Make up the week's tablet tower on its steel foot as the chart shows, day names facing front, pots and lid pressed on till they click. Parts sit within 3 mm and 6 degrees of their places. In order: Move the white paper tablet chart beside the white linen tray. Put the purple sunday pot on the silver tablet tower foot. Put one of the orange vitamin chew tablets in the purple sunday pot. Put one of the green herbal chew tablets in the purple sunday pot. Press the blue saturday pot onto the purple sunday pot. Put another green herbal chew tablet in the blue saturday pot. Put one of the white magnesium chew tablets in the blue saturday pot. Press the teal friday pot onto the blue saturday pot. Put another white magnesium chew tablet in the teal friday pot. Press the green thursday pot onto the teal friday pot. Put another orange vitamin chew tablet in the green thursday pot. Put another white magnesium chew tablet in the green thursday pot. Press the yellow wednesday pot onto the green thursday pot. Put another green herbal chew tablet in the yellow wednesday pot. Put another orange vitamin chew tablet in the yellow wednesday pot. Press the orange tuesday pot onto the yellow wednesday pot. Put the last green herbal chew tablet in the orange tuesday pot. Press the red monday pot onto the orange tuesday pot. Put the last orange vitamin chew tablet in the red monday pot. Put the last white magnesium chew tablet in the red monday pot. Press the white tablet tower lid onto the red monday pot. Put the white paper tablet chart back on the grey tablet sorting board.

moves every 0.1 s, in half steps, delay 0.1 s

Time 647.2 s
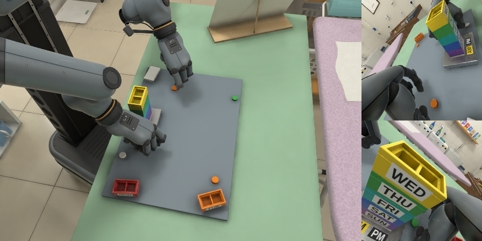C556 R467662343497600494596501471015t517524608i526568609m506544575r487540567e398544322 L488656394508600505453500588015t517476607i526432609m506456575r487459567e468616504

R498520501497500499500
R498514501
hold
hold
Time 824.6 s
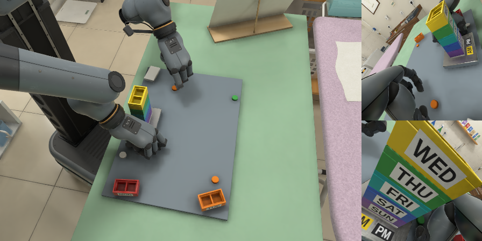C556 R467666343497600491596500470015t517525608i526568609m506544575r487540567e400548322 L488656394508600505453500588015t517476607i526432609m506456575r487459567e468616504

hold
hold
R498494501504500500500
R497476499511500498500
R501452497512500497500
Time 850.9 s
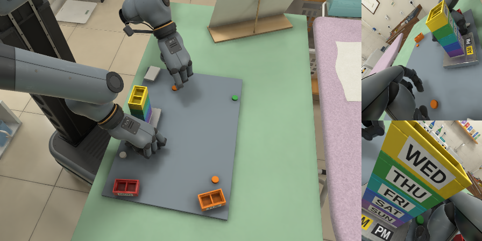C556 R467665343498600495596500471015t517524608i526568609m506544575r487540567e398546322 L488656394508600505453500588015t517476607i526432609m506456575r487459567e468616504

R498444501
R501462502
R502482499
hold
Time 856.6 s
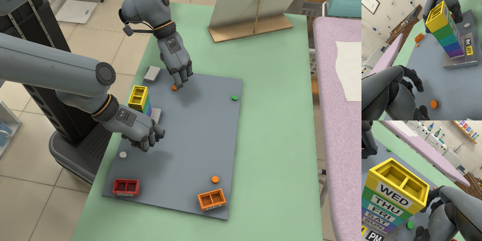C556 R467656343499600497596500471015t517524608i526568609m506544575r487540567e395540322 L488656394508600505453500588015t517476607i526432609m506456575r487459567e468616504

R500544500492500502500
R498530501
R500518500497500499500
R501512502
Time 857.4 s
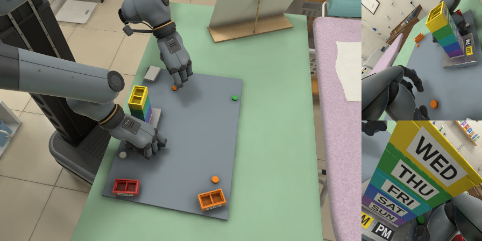C556 R467666343498600491596499471014t517525607i526568608m506544575r487540567e400548322 L488656394508600505453500588015t517476607i526432609m506456575r487459567e468616504

R499476498511500498500
R501452497512500497500
R499438498511500498500
R500444500506500499500
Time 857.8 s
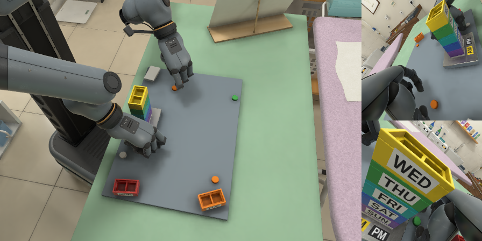C556 R467661343499600497596500471015t517524608i526568609m506544575r487540567e396544321 L489656394508600505453500588015t517476607i526432609m506456575r487459567e468616504

R501462502e492466507
R500482500
hold
hold
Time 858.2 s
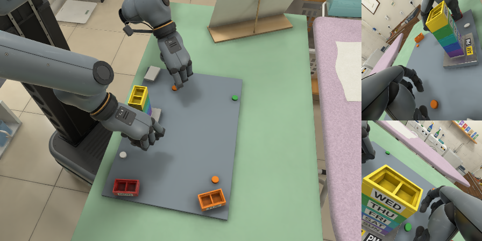C556 R467653343499600500596501471015t517524608i526568609m506544575r487540567e393537322 L488656394508600505453500588015t517476607i526432609m506456575r487459567e468616504

hold
R501516502496500500500
R501534502492500502500
R499550503490500503500
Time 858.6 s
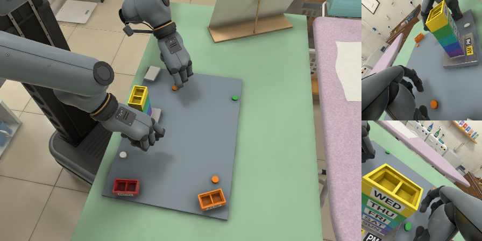C556 R467654343499600499596500471015t517524608i526568609m506544575r487540567e394538322 L488656394508600505453500588015t517476607i526432609m506456575r487459567e468616504

R501554502489500502500
R501544502
R499528503496500500500
R498518501
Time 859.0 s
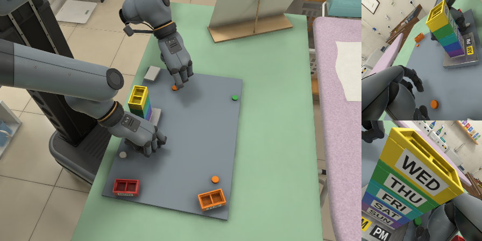C556 R467664343497600493596500471015t517524608i526568609m506544575r487540567e399546322 L489656394508600505453500588015t517476607i526432609m506456575r487459567e468616504

R498514501
hold
hold
hold
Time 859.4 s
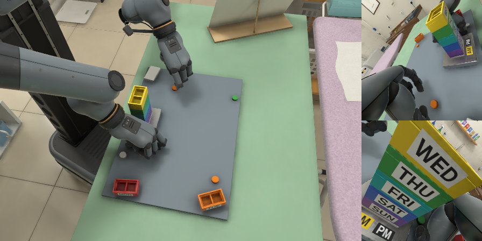C556 R467666343498600491596500471014t517525607i526568608m506544575r487540567e400548322 L488656394508600505453500588015t517476607i526432609m506456575r487459567e468616504

R499494498504500500500
R499476498511500498500
R499452498512500497500
R500436500511500498500
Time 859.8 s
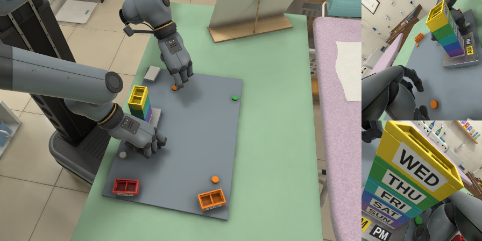C556 R467663343498600496596500471015t517524608i526568609m506544575r487540567e398546322 L489656394508600505453500588015t517476607i526432609m506456575r487459567e468616504

R500444500506500499500
R500464500
R500484500e499482505
hold
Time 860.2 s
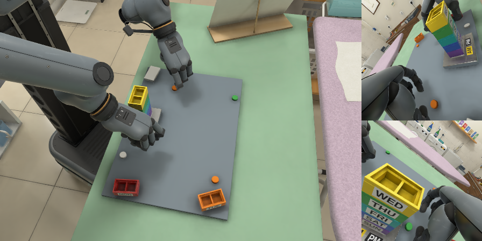C556 R467653343500600500596500470015t517524608i526568609m506544575r487540567e393538322 L488656394508600505453500588015t517476607i526432609m506456575r487459567e468616504

hold
hold
R498516501496500500500
R498534501492500502500
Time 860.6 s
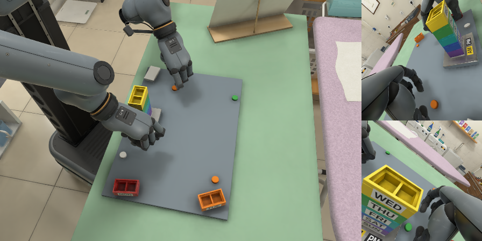C556 R467653343499600499596500471015t517524608i526568609m506544575r487540567e394537322 L488656394508600505453500588015t517476607i526432609m506456575r487459567e468616504

R501548502490500503500
R501552502489500502500
R501544502491500501500
R501530502
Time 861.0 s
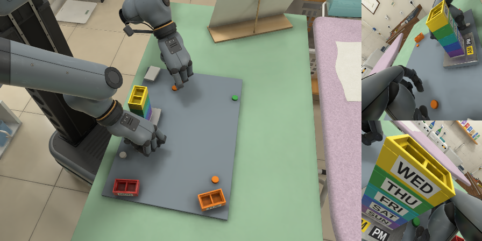C556 R467663343497600493596500471015t517524608i526568609m506544575r487540567e398544322 L489656394508600505453500588015t517476607i526432609m506456575r487459567e468616504

R500518500
R498514501
hold
hold
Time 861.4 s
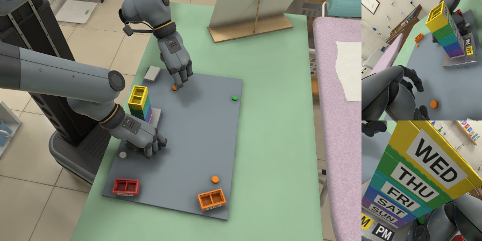C556 R467666343498600491596499471014t517525607i526568609m506544575r487540567e400548322 L488656394508600505453500588015t517476607i526432609m506456575r487459567e468616504

hold
R497494499504500500500
R497476499511500498500
R499450498512500497500
R499436498511500498500
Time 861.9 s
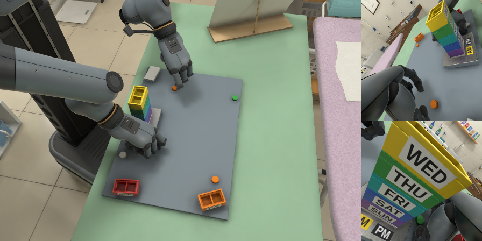C556 R467665343498600495596500470015t517524608i526569609m506544575r487540567e398546322 L489656394508600505453500588015t517476607i526432609m506456575r487459567e468616504

R500446500e481452504
R501464502e495466508
R500482500
hold
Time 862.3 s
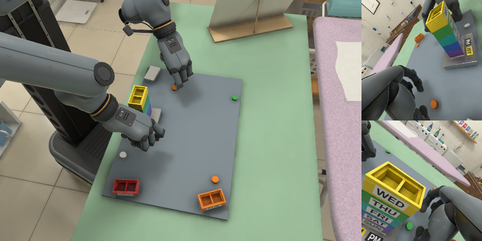C556 R467653343499600500596500470015t517524608i526569609m506544575r487540567e394537322 L488656394508600505453500588015t517476607i526432609m506456575r487459567e468616504

hold
hold
R501518502496500500500
R501536502491500501500
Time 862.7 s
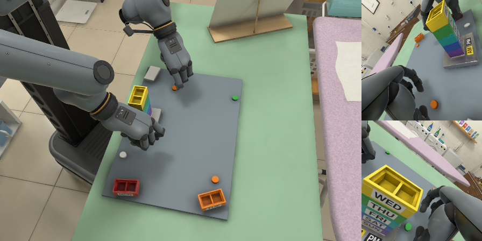C556 R467653343499600500596501470015t517524608i526569609m506544575r487540567e394536322 L488656394508600505453500588015t517476607i526432609m506456575r487459567e468616504

R501550502491500501500
R500552500492500502500
R501544502492500502500
R499530503
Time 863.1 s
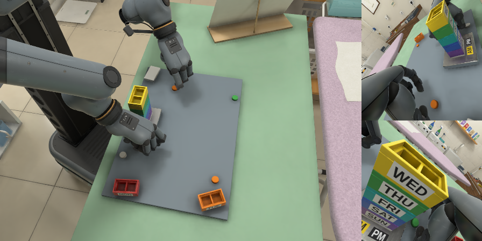C556 R467662343498600494596500471015t517524608i526569609m506544575r487540567e398544322 L488656394508600505453500588015t517476607i526432609m506456575r487459567e468616504

R498518501497500499500
R500512500
R498510501
R498510501
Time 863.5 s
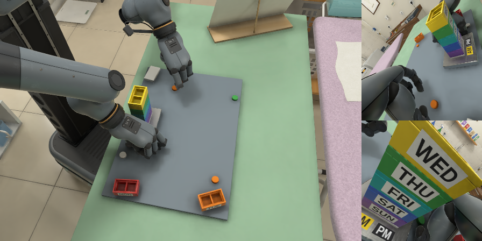C556 R467666343498600491596499471014t517525607i526568609m506544575r487540567e400548322 L488656394508600505453500588015t517476607i526432609m506456575r487459567e468616504

hold
hold
R497494499504500500500
R497476499511500498500
R501452497512500497500
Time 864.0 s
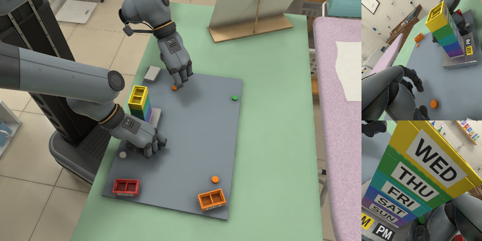C556 R467666343498600492596500470015t517525608i526568609m506544575r487540567e400548322 L488656394508600505453500588015t517476607i526432609m506456575r487459567e468616504

R501436497511500498500
R498444501
R499462503
R500484500
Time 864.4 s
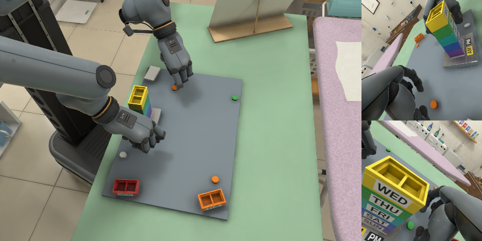C556 R467655343500600500595500470015t517524608i526568609m506544575r487540567e394539322 L488656394508600505453500588015t517476607i526432609m506456575r487459567e468616504

R502496499
hold
hold
R500516500496500500500
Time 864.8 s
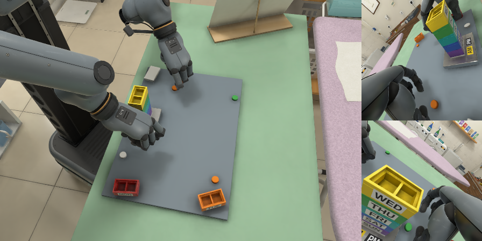C556 R467653343499600500595501470015t517524608i526568609m506544575r487540567e393537322 L488656394508600505453500588015t517476607i526432609m506456575r487459567e468616504

R501534502492500502500
R501548502492500502500
R500552500491500501500
R498544501493500500500
